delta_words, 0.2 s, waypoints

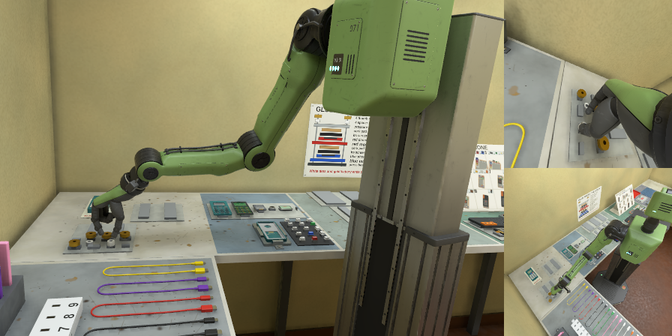R -353 424 939, -2 100 0, -98 -2 19, 11, tips 15 28 124, 15 65 125, 7 43 74, -10 41 66. Base. Camera 478, 2 23 97, 100 -7 0

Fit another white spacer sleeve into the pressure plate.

R right 3 down 12 away 9 tipaway 0 open 1t500500500i500500500m500500500r500500499 B500500500
